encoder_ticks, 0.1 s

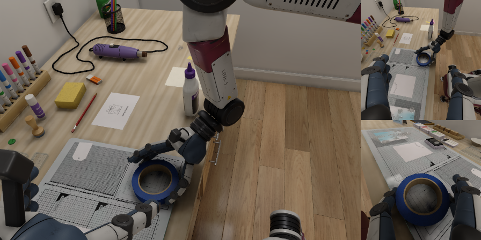R joints 113 -5 -6 116 134 -73 -104, 525 -102 796, 56 67 -50, 82 -55 17, 113, tips 0 -57 149, 23 74 147, 0 74 147, -23 61 149. L joints 148 43 33 117 -3 -27 6, 512 86 1069, 14 -77 -62, -99 -12 -8, 126, tips 0 76 145, 23 -74 147, 0 -74 147, -23 -74 147. Torso joints 186. Camera 349 192 1362, 22 -64 -74, -96 -26 -7
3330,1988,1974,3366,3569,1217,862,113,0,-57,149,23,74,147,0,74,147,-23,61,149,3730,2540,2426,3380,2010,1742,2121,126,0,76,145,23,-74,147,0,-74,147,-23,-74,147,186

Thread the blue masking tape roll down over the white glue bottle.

3347,1988,1973,3380,3564,1219,865,97,0,-33,150,23,74,147,0,74,147,-23,36,151,3730,2541,2425,3381,2010,1743,2121,126,0,76,145,23,-74,147,0,-74,147,-23,-74,147,186
